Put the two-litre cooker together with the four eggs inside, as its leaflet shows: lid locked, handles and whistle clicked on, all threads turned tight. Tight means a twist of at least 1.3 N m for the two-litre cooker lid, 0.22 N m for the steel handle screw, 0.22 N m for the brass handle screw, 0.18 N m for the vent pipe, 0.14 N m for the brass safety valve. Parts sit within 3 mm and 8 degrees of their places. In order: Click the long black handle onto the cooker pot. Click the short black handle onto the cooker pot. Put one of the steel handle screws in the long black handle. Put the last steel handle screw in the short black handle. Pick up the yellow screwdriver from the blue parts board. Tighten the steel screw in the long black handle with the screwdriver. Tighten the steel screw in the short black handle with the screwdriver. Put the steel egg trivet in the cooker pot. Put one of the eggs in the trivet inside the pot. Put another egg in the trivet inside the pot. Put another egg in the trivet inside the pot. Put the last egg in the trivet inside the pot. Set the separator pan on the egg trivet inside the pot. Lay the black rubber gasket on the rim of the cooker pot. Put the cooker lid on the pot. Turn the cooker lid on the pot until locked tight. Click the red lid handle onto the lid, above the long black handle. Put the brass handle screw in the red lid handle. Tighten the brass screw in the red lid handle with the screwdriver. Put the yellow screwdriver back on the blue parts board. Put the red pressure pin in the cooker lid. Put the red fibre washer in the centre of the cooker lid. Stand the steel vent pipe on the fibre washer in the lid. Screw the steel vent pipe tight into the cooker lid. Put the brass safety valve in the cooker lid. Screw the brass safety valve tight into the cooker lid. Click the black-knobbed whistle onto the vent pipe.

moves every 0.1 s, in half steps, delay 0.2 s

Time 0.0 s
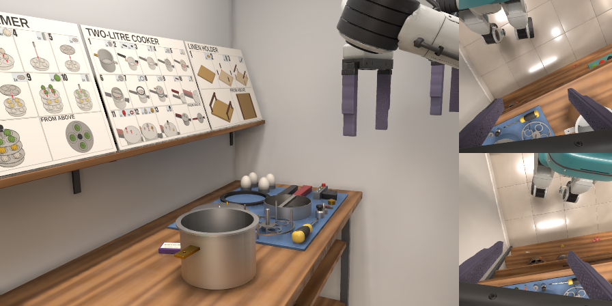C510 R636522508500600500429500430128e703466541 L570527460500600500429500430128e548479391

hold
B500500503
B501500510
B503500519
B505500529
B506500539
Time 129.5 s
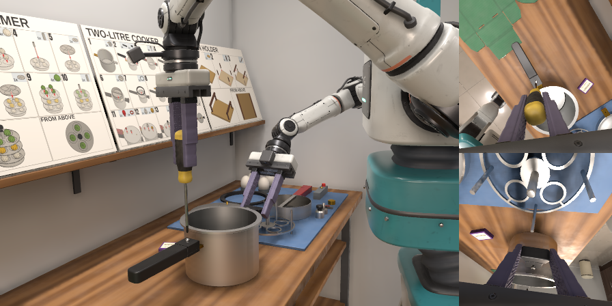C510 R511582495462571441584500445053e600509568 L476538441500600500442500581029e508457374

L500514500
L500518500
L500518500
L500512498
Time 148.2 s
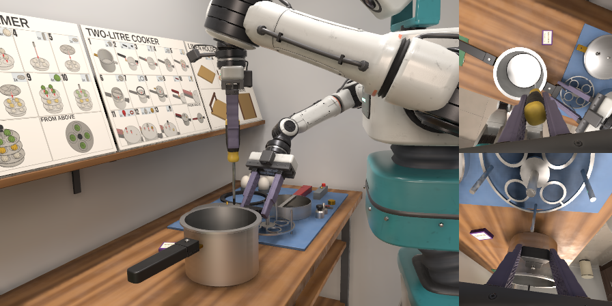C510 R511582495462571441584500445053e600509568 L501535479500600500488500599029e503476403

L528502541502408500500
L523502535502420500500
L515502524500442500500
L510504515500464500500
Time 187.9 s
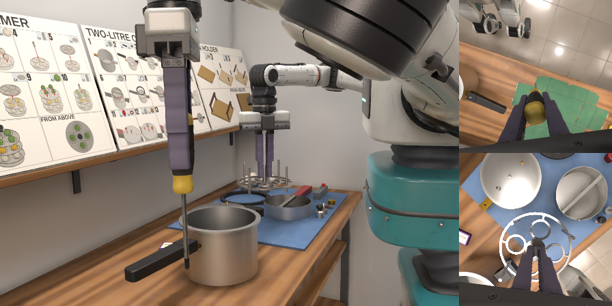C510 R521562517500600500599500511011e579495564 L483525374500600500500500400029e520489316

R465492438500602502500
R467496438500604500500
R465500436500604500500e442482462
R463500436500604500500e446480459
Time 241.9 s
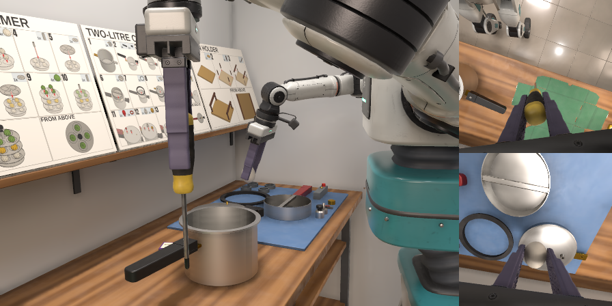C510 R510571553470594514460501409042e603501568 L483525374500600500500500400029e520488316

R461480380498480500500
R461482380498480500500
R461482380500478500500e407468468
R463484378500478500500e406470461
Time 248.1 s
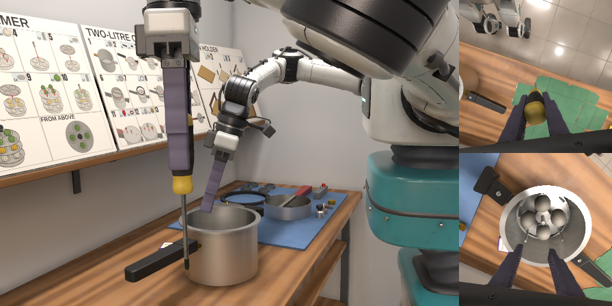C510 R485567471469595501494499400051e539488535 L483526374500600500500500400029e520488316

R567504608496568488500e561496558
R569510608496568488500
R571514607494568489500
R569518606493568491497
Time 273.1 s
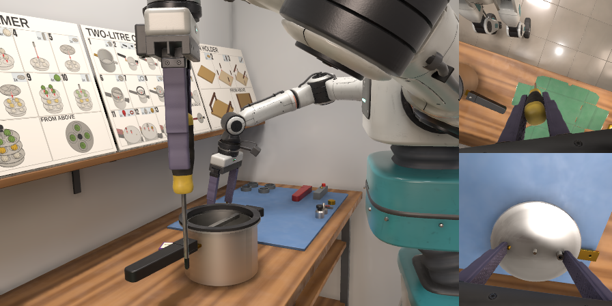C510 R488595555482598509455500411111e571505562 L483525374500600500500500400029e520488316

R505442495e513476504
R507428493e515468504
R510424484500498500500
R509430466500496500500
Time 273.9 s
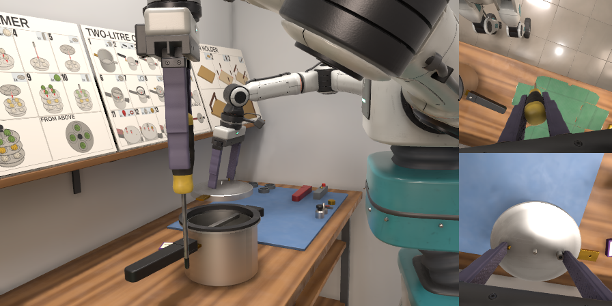C510 R491572547481598509457500410111e575497563 L483525374500600500500500400029e520489316

R501458391500484500500e461468477
R500462387498484500500e456474474
R500470385498484500500e449476467
R500480383500484500500e444478461
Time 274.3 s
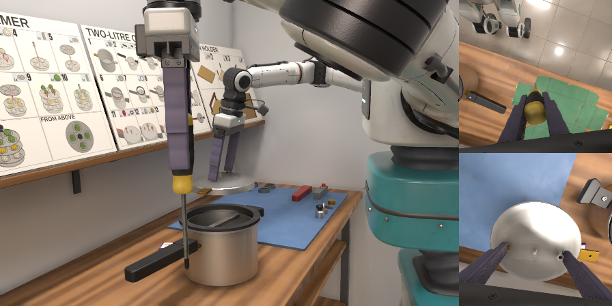C510 R491562525480598508467501405111e568491559 L483525374500600500500500400029e520489316

R500486383500484500500e441480456
R502488383498482500500e441482450
R500488385498482500500e442484445
R501488393498484500500e446486443
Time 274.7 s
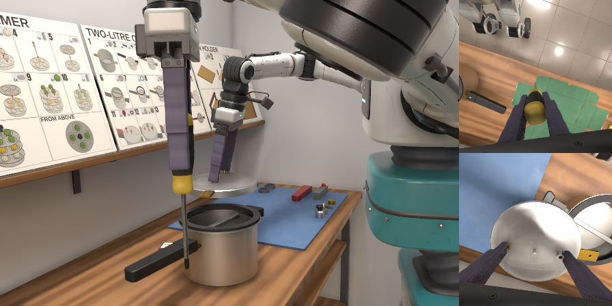C510 R491558500480598505479501402111e556486551 L483526374500600500500500400029e520489316

R501490407498488500500e457488449
R501492435498492500500
R499494462500494500500
R500496484
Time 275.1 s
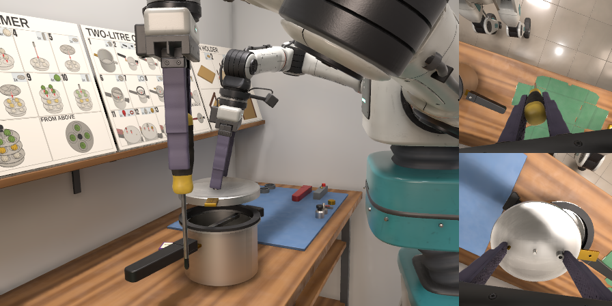C510 R491556477480598503490501400111e544483539 L483526374500600500500500400029e520488316

hold
hold
R500498500
hold
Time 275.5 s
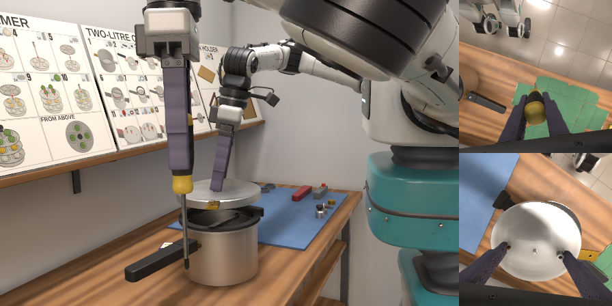C510 R491555471480598502493501400111e541482535 L483526374500600500500500400029e520489316

R501500492
R500500486
R499502478498500502500
R501508476
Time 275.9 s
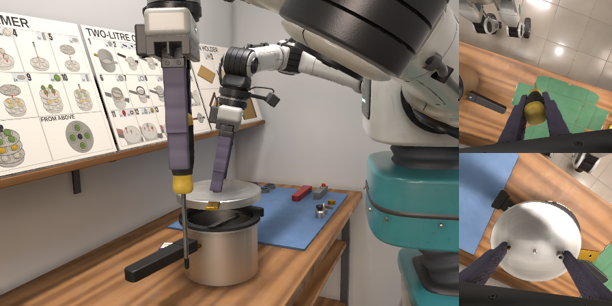C510 R491555470480598502493501400111e541482535 L483525374500600500500500400029e520489316

R501514478
R502520484
R501524492
R500526498
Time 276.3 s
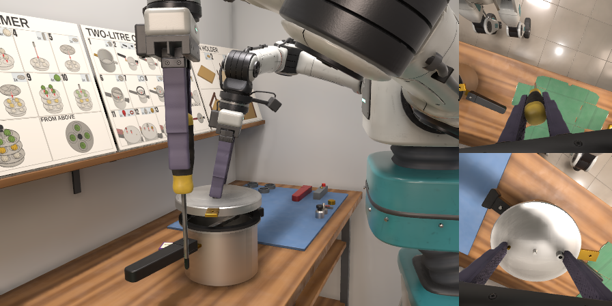C510 R491558466479598501493500400111e539483532 L483526374500600500500500400029e520489316

R500526500
R502526500
R500522500
R500518500e498504498
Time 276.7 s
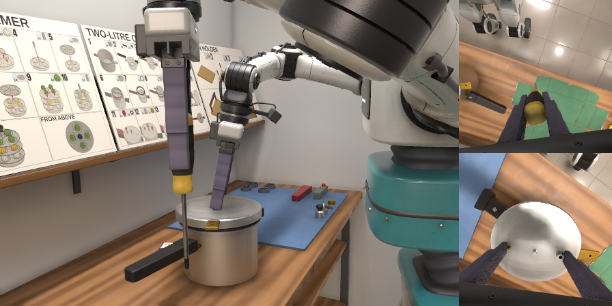C510 R491564465479598501493500400111e537486531 L483526374500600500500500400029e520489316

R502514500e500502500
R504512501e503506506
R502512502e503508510
hold
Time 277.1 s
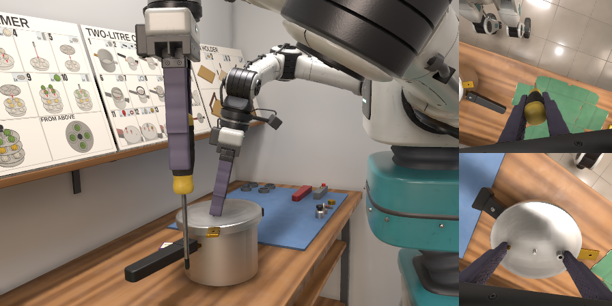C510 R491566465478597503493502400111e536487530 L483526374500600500500500400029e520489316

hold
hold
R500498500500500500500
hold
R498498500
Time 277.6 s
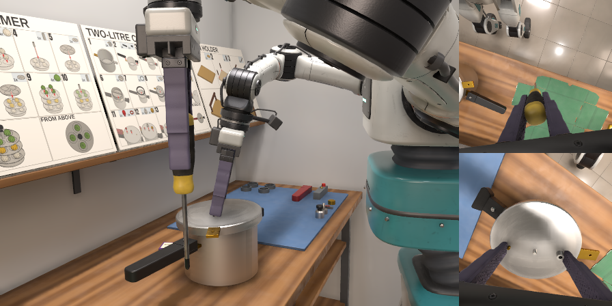C510 R491566465478597503493502400111e536487530 L483526374500600500500500400029e520488316

hold
hold
R500500500500500500517
hold
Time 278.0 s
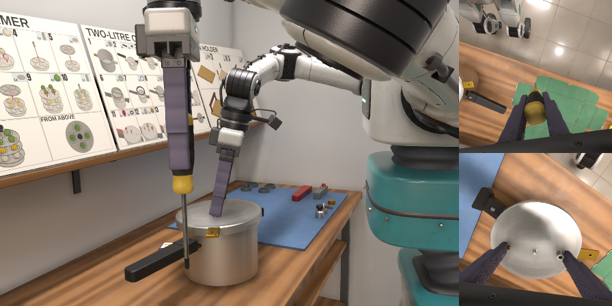C510 R491566465478598503493502400111e536487530 L483525374500600500500500400029e520489316

hold
hold
hold
hold
hold
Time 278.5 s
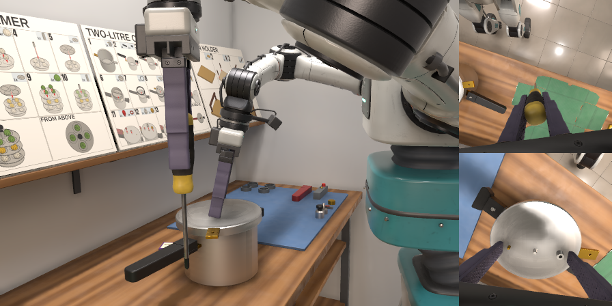C510 R490566465478597503493502400128e536487530 L483525374500600500500500400029e520488316

hold
R502506502498500498500
R504508501496500499500
R502506502496500499500
R502504500
R502504500
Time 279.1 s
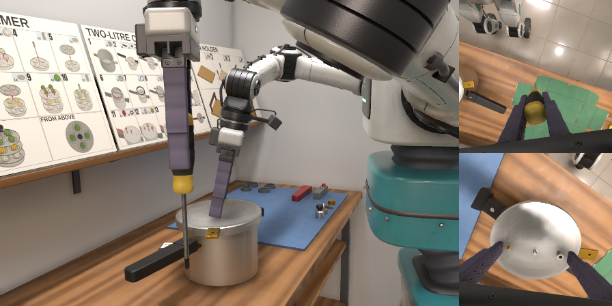C510 R491566465478598502493501400128e536487531 L483525374500600500500500400029e520488316

R502502502
R502502502498502498460
R502502500498502500460
R500502500498500500460
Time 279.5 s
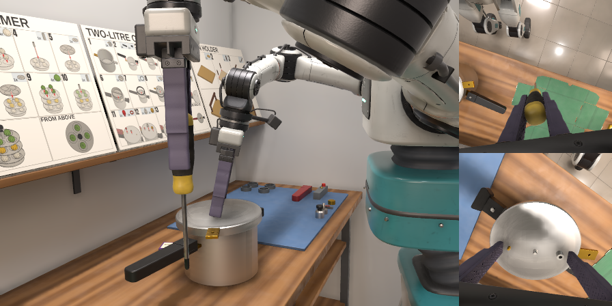C510 R491566465479598502493500400128e537487531 L483526374500600500500500400029e520489316

R500502498500500500460
R500502500500500500490
R500502500500500500490
R500502500500500500490
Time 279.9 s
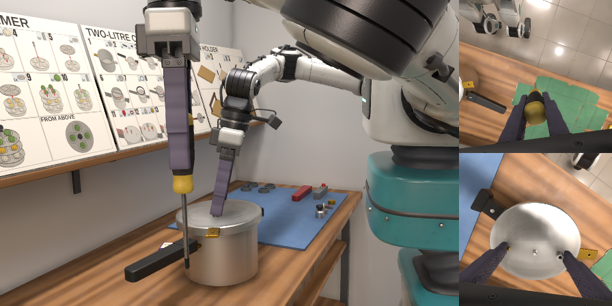C510 R491567465479598501493500400111e537487531 L483525374500600500500500400029e520488316

hold
hold
R502502502
hold
R502504502
R502506502
R502508502
R502510502
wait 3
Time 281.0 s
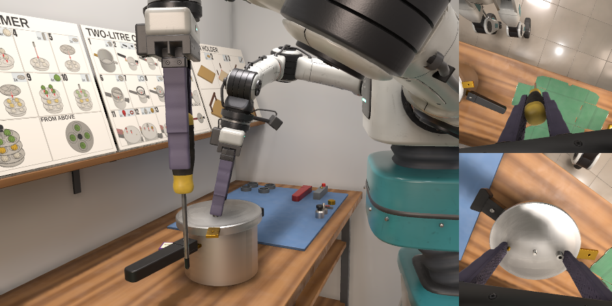C510 R491567465478598501493499400111e537488532 L483525374500600500500500400029e520488316

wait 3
R505512503
hold
hold
R506512503
hold
R509512505
hold
R506510503
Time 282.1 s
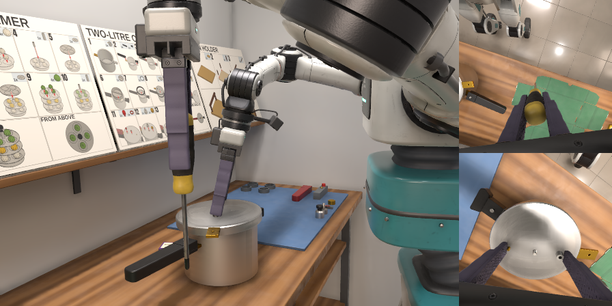C510 R491567465477597501493499400111e537488532 L483526374500600500500500400029e520489316

hold
R502504502502500498500
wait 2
R500500500500500500500
hold
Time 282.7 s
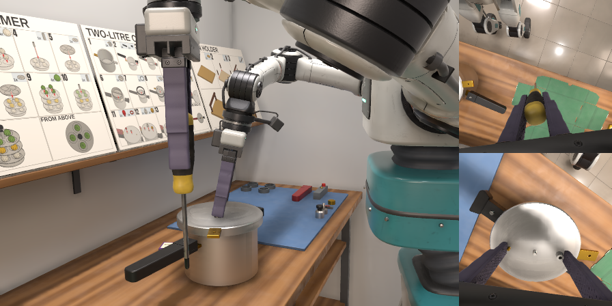C510 R492568465478598500493499400111e537488533 L483525374500600500500500400029e520488316

hold
hold
R500500500500500500517
hold
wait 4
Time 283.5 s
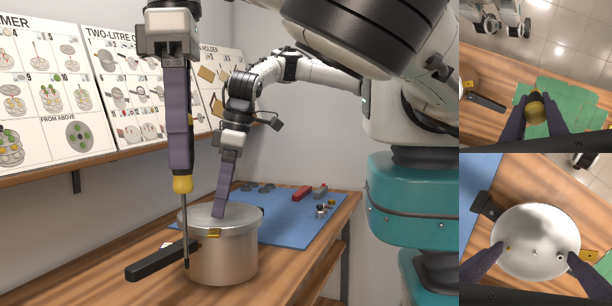C510 R492568465478598500493499400128e537488533 L483525374500600500500500400029e520488316

R500492502
R500482500502498498500
R497472492500488498500
R489466481496472501500
R481468466490450501500
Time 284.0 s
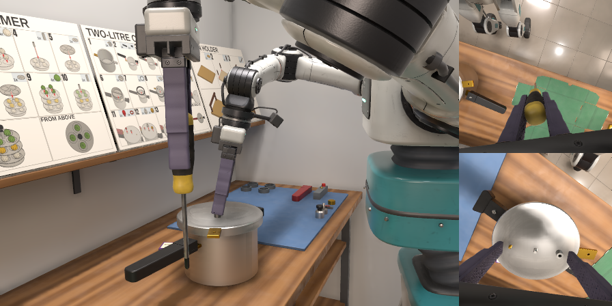C510 R492565465479598500495499400128e538487532 L483525374500600500500500400029e520488316

R473476451486430500493
R470490442484416498500
R467498436483406496500e474540471
R469502436483406496500e465540452
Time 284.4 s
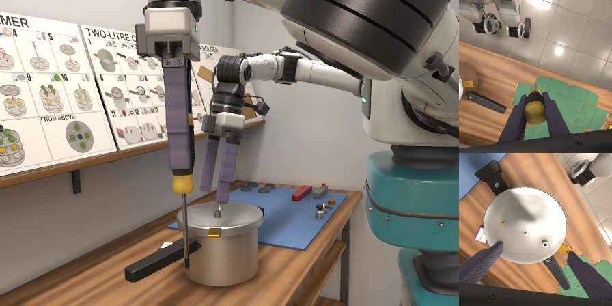C510 R487559457483597484536491407128e537489533 L483525374500600500500500400029e520488316

R474506441485412496500
R482518456489430495500
R488526469494450497500
R494528483496472499500
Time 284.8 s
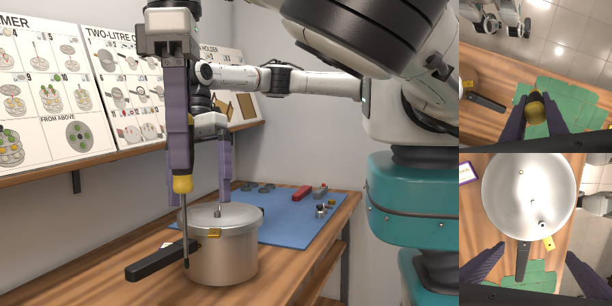C510 R481560444505594467585479452121e530498523 L483525374500600500500500400029e520488316

R497524494
R498514500500498502500
hold
R500502500
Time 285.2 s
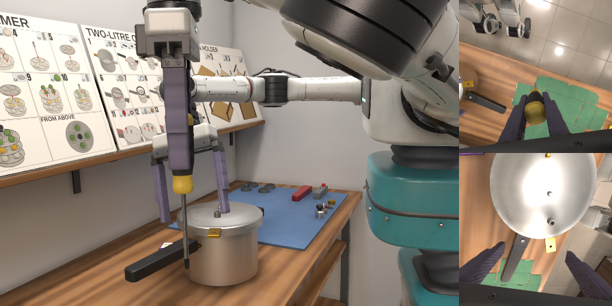C510 R480565441512593466592477468121e527504515 L483525374500600500500500400029e520488316

hold
hold
R500508498
R501516494502502502500
R501526490
